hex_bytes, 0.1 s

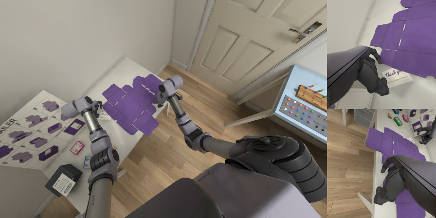R 17 735 292, 22 97 13, -88 25 -41, 27, tips 15 18 109, 23 75 109, 5 44 74, -11 40 66, -27 37 59. L -452 741 225, 3 97 -25, 12 -25 -96, 26, tips 15 -18 108, 23 -75 110, 5 -44 75, -11 -40 66, -27 -37 59. Base. Camera 1583, 0 95 32, 100 0 0

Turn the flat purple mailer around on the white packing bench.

81E83B80C81C7F9778B748008008008008008008008008008008008008008008007E07F68007D87E6822B85800800800800800800800800800800800800800800800800800800
